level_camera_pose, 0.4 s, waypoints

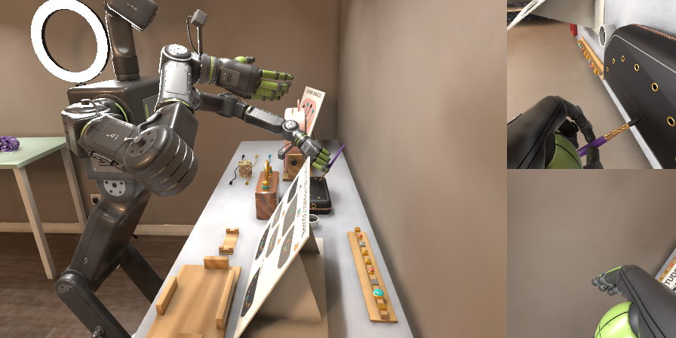R 34 68 855, 63 2 78, 71 38 -59, 96, tips 15 -12 123, 21 106 124, 4 106 125, -13 107 122, -28 104 102. L 261 461 1189, 81 58 -14, 15 3 99, 0, tips 18 -36 106, 20 -54 108, 7 -45 63, -10 -43 56, -22 -42 51. Base. Camera 577, -2 35 94, 100 5 0
R508517464563502578571538441096t500500500i500500500m500500500r500500500l500500500 L565615547581558486515503599000t500500500i500500500m500500500r500500500l500500500 B500500500

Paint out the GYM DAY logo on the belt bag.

R508517464563501578571538441096 L563615547581557486515503599000t501491495i501510493r499500500
